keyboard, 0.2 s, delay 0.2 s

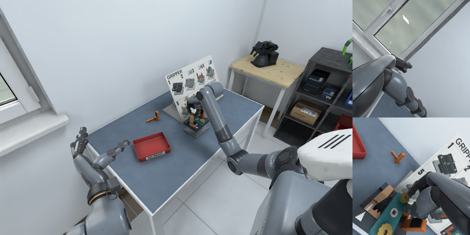R 97 687 844, 6 99 10, -78 -2 62, 6, tips 16 31 123, 25 63 125, 6 44 75, -13 40 67. L -197 378 351, 17 1 98, 97 14 -17, 96, tips 17 13 122, 29 -106 124, 6 -107 125, -18 -107 121. Camera 1582, 0 65 76, 100 0 0

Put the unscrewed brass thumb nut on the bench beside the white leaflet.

R> r1 s1 k1 z9 thumb 1 -8 0 index 1 8 0
